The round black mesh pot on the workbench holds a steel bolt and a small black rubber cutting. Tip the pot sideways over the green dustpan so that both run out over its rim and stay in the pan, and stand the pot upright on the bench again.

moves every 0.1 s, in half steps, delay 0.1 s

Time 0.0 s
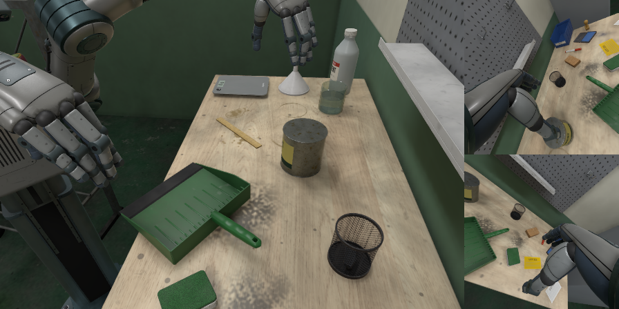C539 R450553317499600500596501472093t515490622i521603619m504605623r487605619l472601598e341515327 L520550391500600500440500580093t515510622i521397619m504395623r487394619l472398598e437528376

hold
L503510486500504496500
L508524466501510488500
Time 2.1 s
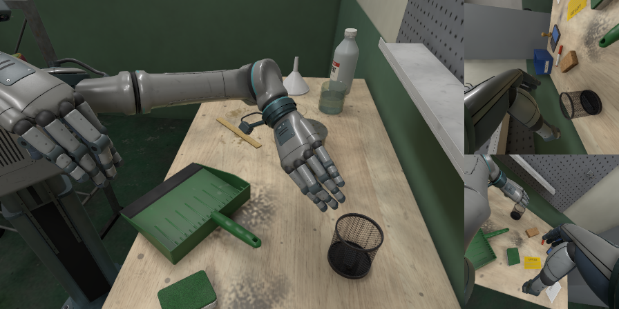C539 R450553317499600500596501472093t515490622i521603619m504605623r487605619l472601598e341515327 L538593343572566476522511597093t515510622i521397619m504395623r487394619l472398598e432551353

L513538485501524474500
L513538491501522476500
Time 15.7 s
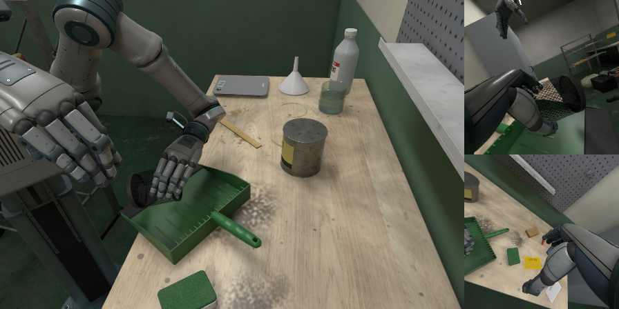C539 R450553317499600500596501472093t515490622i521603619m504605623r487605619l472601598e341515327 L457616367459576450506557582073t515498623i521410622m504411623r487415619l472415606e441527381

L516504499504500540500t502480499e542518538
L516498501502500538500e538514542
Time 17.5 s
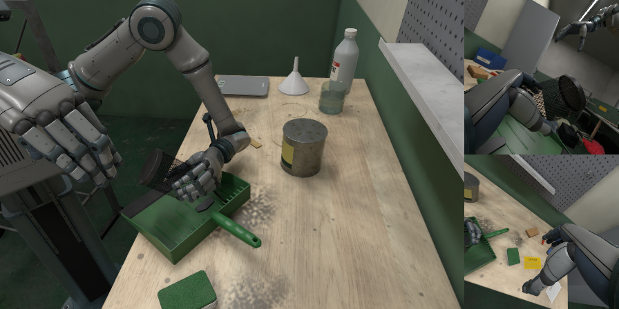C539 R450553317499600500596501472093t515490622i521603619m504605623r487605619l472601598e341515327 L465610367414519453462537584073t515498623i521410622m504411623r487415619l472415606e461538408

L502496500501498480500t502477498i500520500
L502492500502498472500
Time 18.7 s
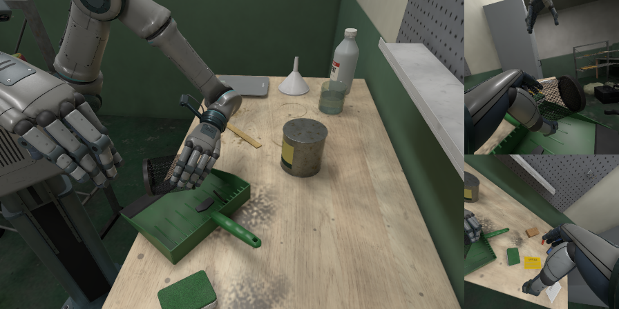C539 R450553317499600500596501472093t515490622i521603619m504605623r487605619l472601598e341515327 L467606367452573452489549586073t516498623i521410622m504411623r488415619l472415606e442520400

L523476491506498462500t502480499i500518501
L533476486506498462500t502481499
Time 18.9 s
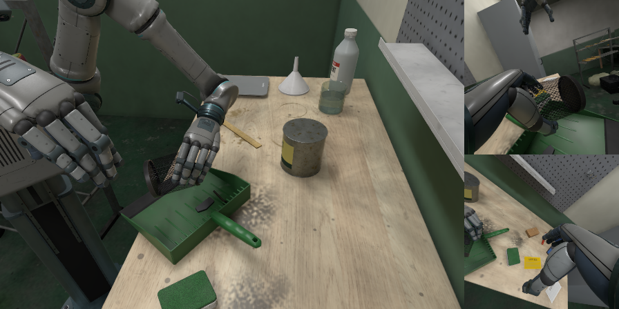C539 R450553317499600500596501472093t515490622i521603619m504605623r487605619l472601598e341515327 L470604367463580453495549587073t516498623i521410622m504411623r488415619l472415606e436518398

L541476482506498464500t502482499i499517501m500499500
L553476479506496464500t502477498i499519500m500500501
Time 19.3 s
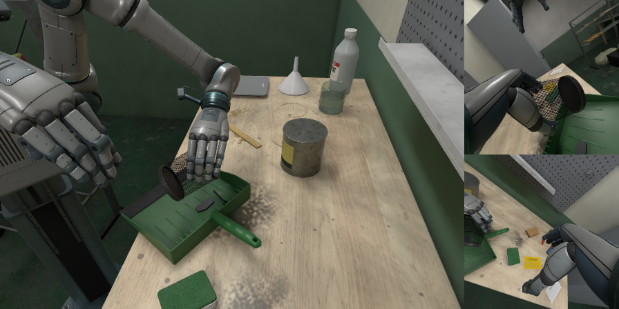C539 R450553317499600500596501472093t515490622i521603619m504605623r487605619l472601598e341515327 L481600363488589457506544590073t516498623i521409622m504410623r488416619l472415606e429515392

L574484470506498462500
L576490468506498462500t502476498e502518460
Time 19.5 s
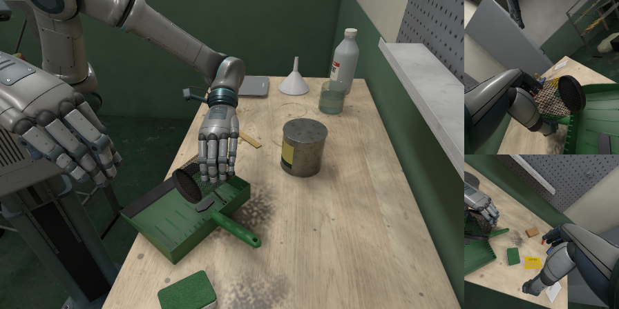C539 R450553317499600500596501472093t515490622i521603619m504605623r487605619l472601598e341515327 L489598360501591459511541591073t516498623i521410622m504411623r488416619l472415606e427516388

L578494468506496462500t501478498i499519500
L576498468506496462500t501480499i500518501m500499500
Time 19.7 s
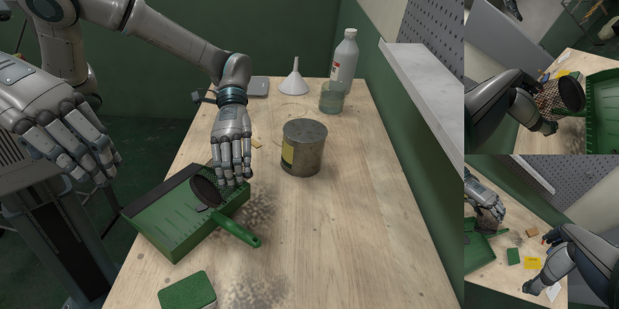C539 R450553317499600500596501472093t515490622i521603619m504605623r487605619l472601598e341515327 L497597357514591461516536592073t516498623i521410622m504411623r488416619l472415606e428518384

L576502468508496462500t501481499
L574508468508496462500t501482499i500517501m500498500
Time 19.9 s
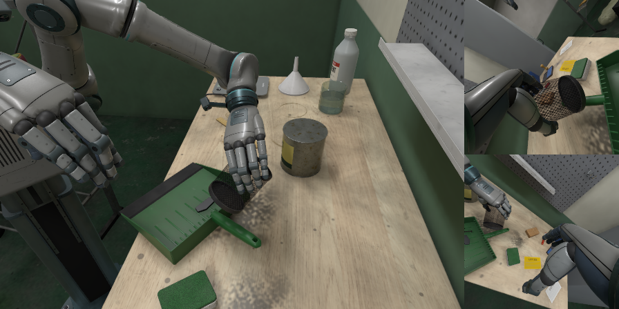C539 R450553317499600500596501472093t515490622i521603619m504605623r487605619l472601598e341515327 L506597353526589464519532593073t516498623i521409622m504411623r488416619l472415606e429520381

L576510468506496462500t501478498i499519500m500499500
L576510468506496462500t501475498i499520500m500501500
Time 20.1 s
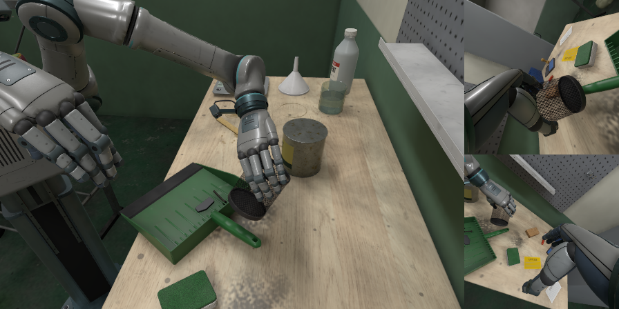C539 R450553317499600500596501472093t515490622i521603619m504605623r487605619l472601598e341515327 L515598350539586467522526594074t516498623i522409622m504410623r488416619l472415606e430523377

L576512468508496462500i499521500
L574512468508496462500
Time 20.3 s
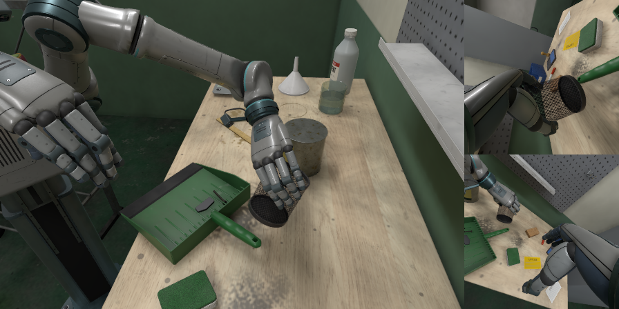C539 R450553317499600500596501472093t515490622i521603619m504605623r487605619l472601598e341515327 L524599347551581470524520595073t516498623i521410622m504410623r488416619l472415606e432526374

L574514468508496462500t501477498i499520500
L574516468510496463500t501478498i499519500
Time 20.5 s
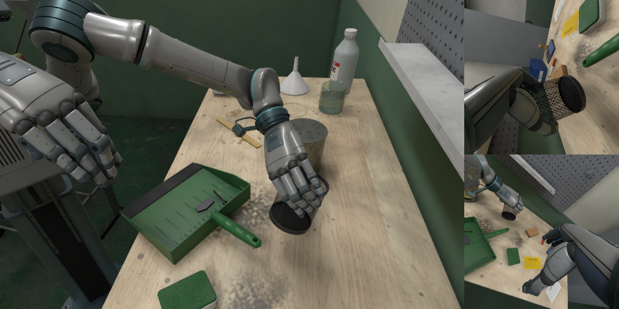C539 R450553317499600500596501472093t515490622i521603619m504605623r487605619l472601598e341515327 L532600343561574473525514596073t516498623i521410622m504411623r488416619l472415606e435530372

L574520470510496463500t501480499i499518501m500499500
L574532470508496464500t501482499i499517501
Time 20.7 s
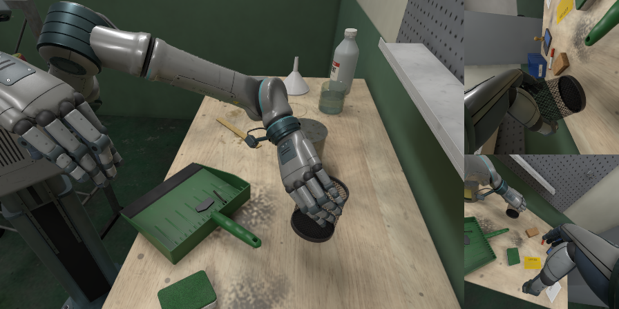C539 R450553317499600500596501472093t515490622i521603619m504605623r487605619l472601598e341515327 L541601340571566477526506596073t516498623i521410622m504411623r488416619l472415606e437534369

L574546470506496468500t501483499m500498500
L555560479505496480500t501479498i499519500m500499500
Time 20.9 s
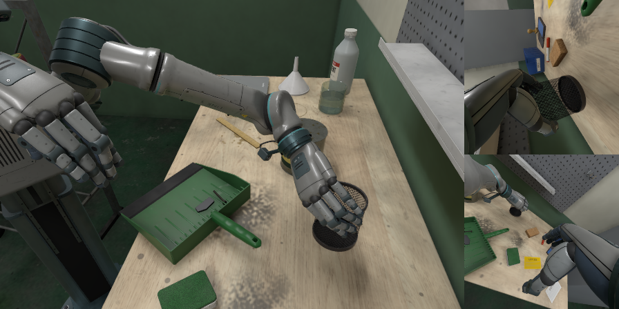C539 R450553317499600500596501472093t515490622i521603619m504605623r487605619l472601598e341515327 L549605336579557479525500597073t516498623i521409622m504411623r488416619l472415606e441539367

L533568490502498492500t500476498i499521500m500501500
L514560497t500475497
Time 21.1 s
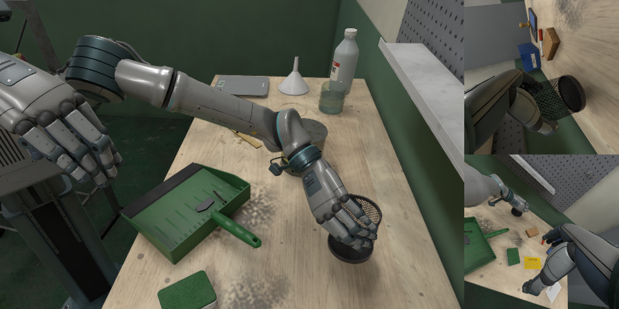C539 R451553317499600500596501472093t515490622i521603619m504605623r487605619l472601598e341515327 L554611334583553481524497597074t517498623i521409622m504410623r488416619l472415606e445545366

L502546500
L498532502t500477498
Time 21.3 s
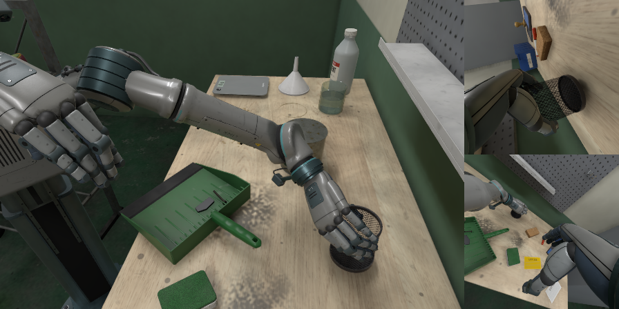C539 R451553317499600500596501472093t515490622i521603619m504605623r487605619l472601598e341515327 L556618334583553481524497597073t516498623i521409622m504411623r488416619l472415606e448550366

L498524502t500479498i499520500
L500512502t500481499i500519501m500499500
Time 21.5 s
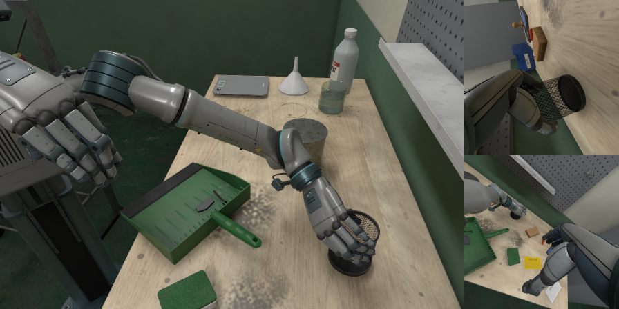C539 R450553317499600500596501472093t515490622i521603619m504605623r487605619l472601598e341515327 L556620334583552481524498597072t516498623i521409622m504411623r487415619l472415606e449552366

Lt501482499i500518501
Lt502484499i500517501m500498500
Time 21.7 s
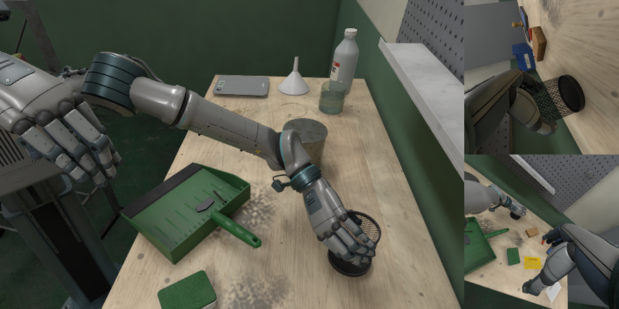C539 R450553317499600500596501472093t515490622i521603619m504605623r487605619l472601598e341515327 L556621334583552481524498597073t514498623i520409622m504410623r487414619l472415606e449552366

Lt503481499i500519501m500499500
Lt502484499i500515501m500501500r500502500
Lt501494500i500505501m500501500r500501500
Lt500501500i500499500m500499500r500499500l500499500
Lt500503500i500497500m500496500r500497500l500497499
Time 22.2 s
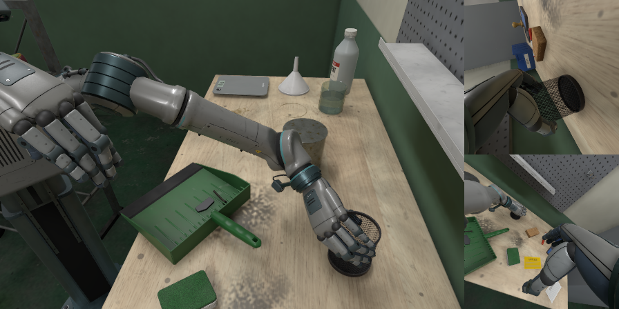C539 R450553317499600500596501472093t515490622i521603619m504605623r487605619l472601598e341515327 L556621334583552481524498597074t514498623i520407622m504410623r487414619l472415606e449552366

Lt500505500i500496499m500494500r500495500l500495498
Lt501509499i501491497m500492500r501487500l500488495
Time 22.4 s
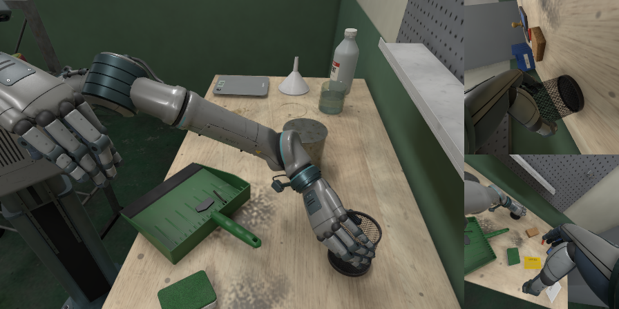C539 R450553317499600500596501472093t515490622i521603619m504605623r487605619l472601598e341515327 L556622334583553481524498597079t514500623i520405621m504408623r487412619l472413605e449552366

Lt501506499i501493498r501487500l500491496
Lt501501500i501497500l500493497
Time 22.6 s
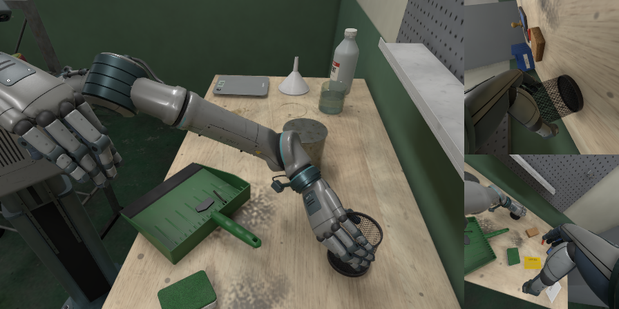C539 R450553317499600500596501472093t515490622i521603619m504605623r487605619l472601598e341515327 L555622334583553481524497597089t514505622i520400620m504403623r487404620l472406602e449552366

L498498500t501504500i501497499m500493500r500492500l499494497
L492488500r500496500
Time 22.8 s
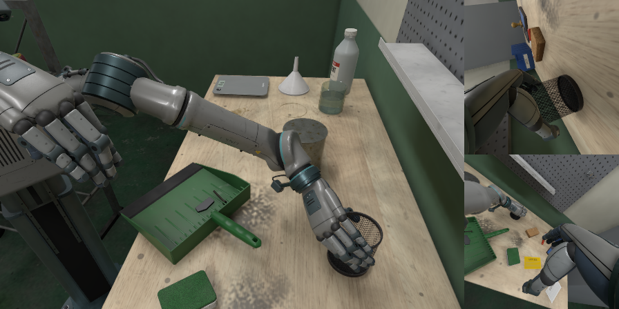C539 R450553317499600500596501472093t515490622i521603619m504605623r487605619l472601598e341515327 L555622334583553481524498597091t515506622i521398620m504401623r488398619l472403601e449552366

L484474503i500498499
L476458507t500501500
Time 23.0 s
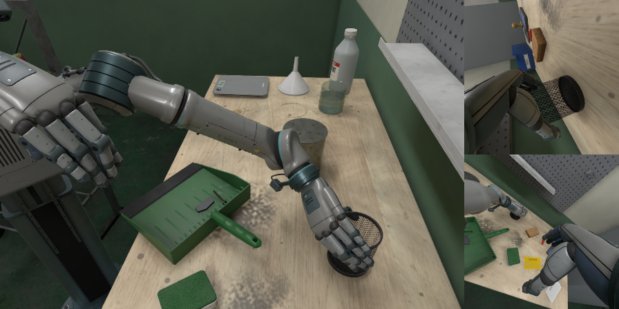C539 R451553317499600500596501472093t515490622i521603619m504605623r487605619l472601598e341515327 L554620334583553481524497597093t515510622i521396619m504396623r487394619l471399599e449551365

L465446508
L453432511
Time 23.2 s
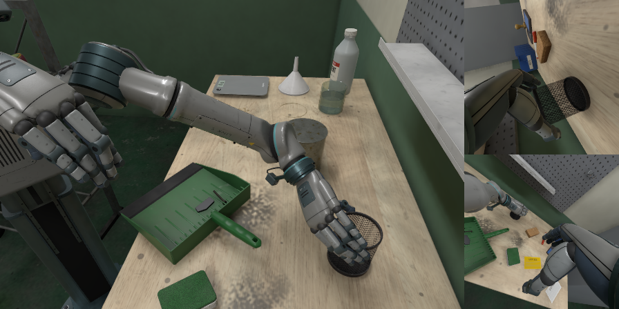C539 R450553317499600500596501472093t515490622i521603619m504605623r487605619l472601598e341515327 L551615335583553481524498597093t515510622i521396619m504395623r487395619l471399599e446548365

L445426515
L441430519
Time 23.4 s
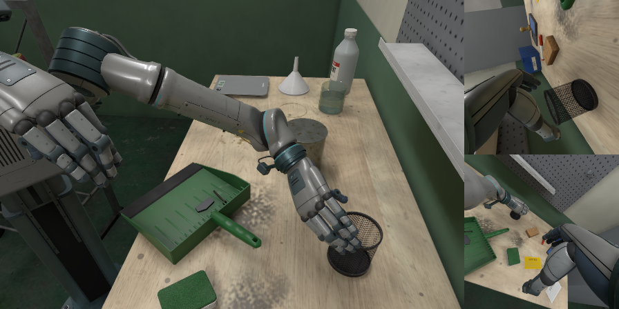C539 R450553317499600500596501472093t515490622i521603619m504605623r487605619l472601598e341515327 L546608337583552481524498597093t515510622i521396619m504395623r487395619l471399599e441542365

L443442519
L451458519
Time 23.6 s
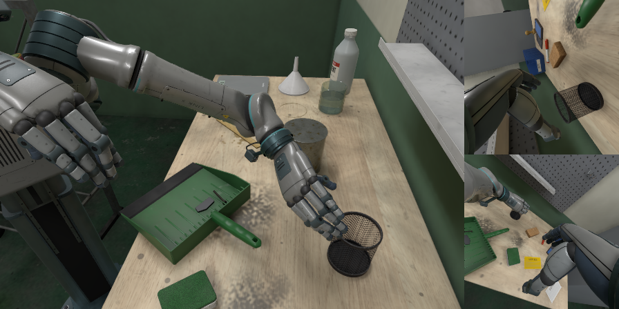C539 R450553317499600500596501472093t515490622i521603619m504605623r487605619l472601598e341515327 L539600339583552481524498597093t515510622i521396619m504395623r487395619l471399599e434536365

L461474516e461468510
L477488511e479480511
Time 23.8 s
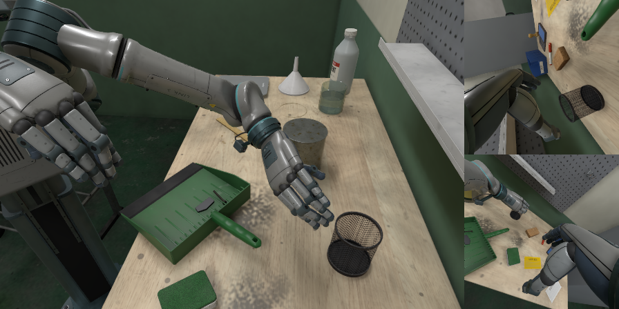C539 R450553317499600500596501472093t515490622i521603619m504605623r487605619l472601598e341515327 L534596341583552481523498597093t515510622i521396619m504395623r487395619l471399599e428532365

Le494492506
hold
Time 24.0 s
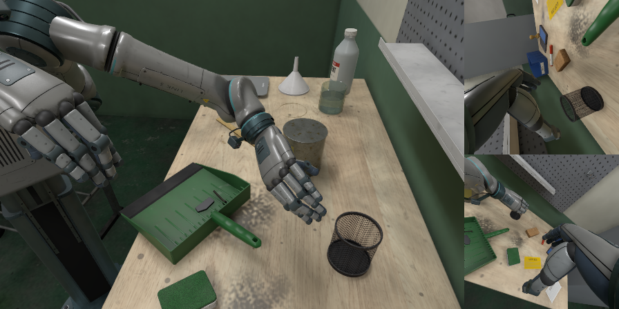C539 R450553317499600500596501472093t515490622i521603619m504605623r487605619l472601598e341515327 L532595341583552481523498597093t515510622i521396619m504395623r487395619l471399599e425529366

hold
hold
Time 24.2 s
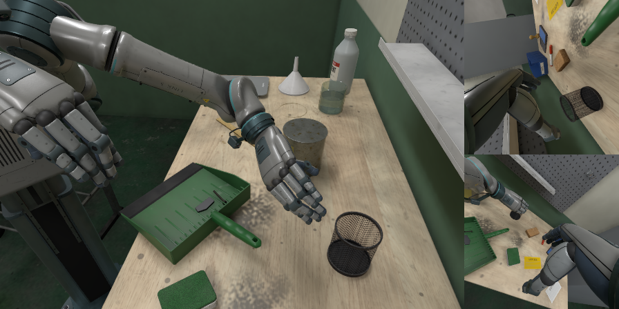C539 R450553317499600500596501472093t515490622i521603619m504605623r487605619l472601598e341515327 L532595341583553481524498597093t515510622i521396619m504395623r487395619l471399599e425529366

hold
hold
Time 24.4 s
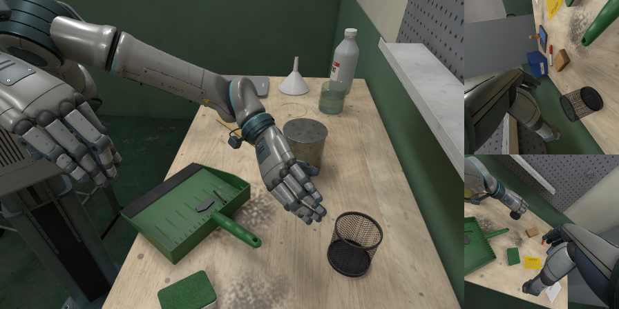C539 R450553317499600500596501472093t515490622i521603619m504605623r487605619l472601598e341515327 L532595341583553481524498597093t515510622i521396619m504395623r487395619l471399599e425529366

hold
hold
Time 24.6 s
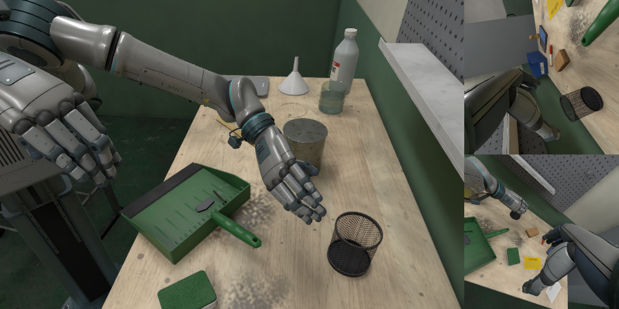C539 R450553317499600500596501472093t515490622i521603619m504605623r487605619l472601598e341515327 L532595341583553481524498597093t515510622i521396619m504395623r487395619l471399599e425529366

hold
hold
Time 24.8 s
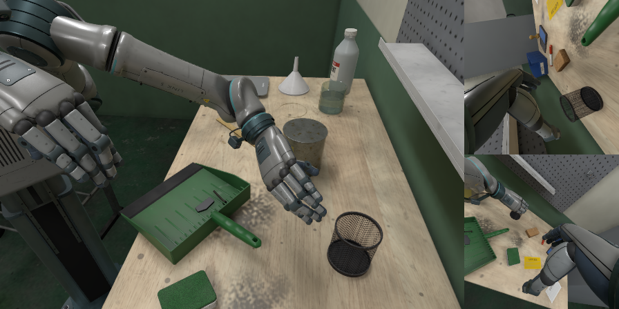C539 R450553317499600500596501472093t515490622i521603619m504605623r487605619l472601598e341515327 L532595341583553481524498597093t515510622i521396619m504395623r487395619l471399599e425529366

hold
hold
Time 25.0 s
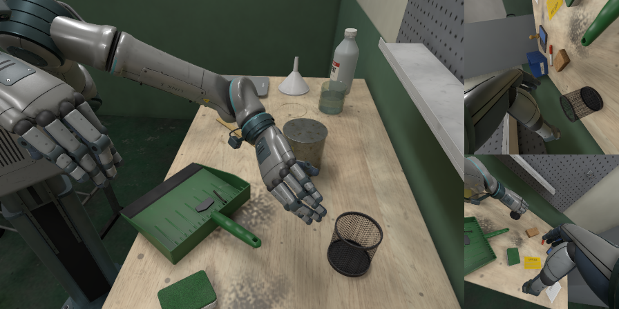C539 R450553317499600500596501472093t515490622i521603619m504605623r487605619l472601598e341515327 L532595341583553481524498597093t515510622i521396619m504395623r487395619l471399599e425529366

done
